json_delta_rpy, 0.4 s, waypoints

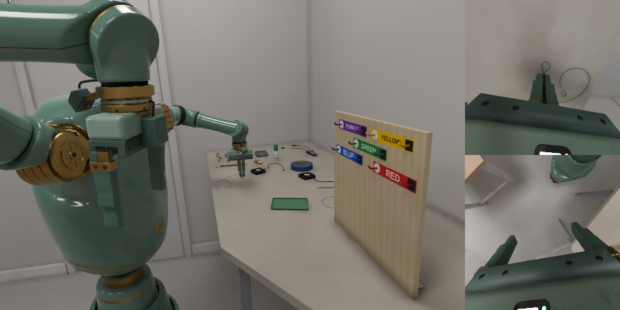R 346 -386 352, -6 0 -100, 0 100 0, 110. L 303 564 57, 1 0 -100, -98 -18 -1, 3. Base. Camera 564 -734 505, -22 94 -26, 98 20 -8

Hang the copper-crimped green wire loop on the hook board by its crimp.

{"right": {"position": {"x": -0.2, "y": -0.4, "z": 0.1}}, "left": {"position": {"x": 6.2, "y": -8.7, "z": 95.2}, "rotation": {"roll": 4.2, "pitch": -3.5, "yaw": -28.4}, "grip": 0.00}, "base": {"forward": -0.1, "left": -0.1, "turn_left": 0.0}}
